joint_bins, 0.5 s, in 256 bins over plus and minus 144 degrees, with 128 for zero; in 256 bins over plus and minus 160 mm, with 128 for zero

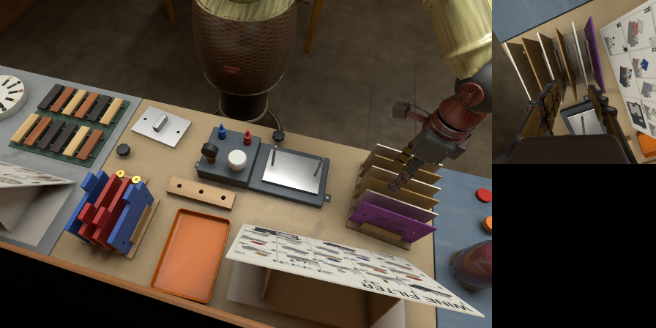R joints -42 42 20 58 0 60 -27, 593 503 195, 0 0 -100, 93 -37 0, 52. Torso joints 285. Base. Camera 983 227 785, -49 -10 -87, -23 97 2

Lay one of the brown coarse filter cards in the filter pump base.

127 131 127 125 128 128 121 100 128 128 128 128
